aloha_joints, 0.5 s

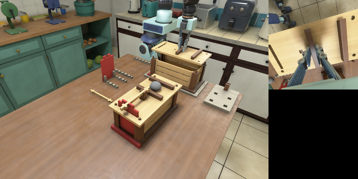R joints 62 32 22 97 -14 54 -125, 389 -364 204, 0 0 -100, 100 1 0, 17. Torso joints 393. Base. Camera 787 -1334 625, -50 62 -60, 78 63 0
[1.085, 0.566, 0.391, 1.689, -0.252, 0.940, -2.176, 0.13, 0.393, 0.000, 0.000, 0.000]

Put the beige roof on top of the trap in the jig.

[1.086, 0.594, 0.387, 1.632, -0.255, 0.968, -2.191, 0.01, 0.393, 0.000, 0.000, 0.000]
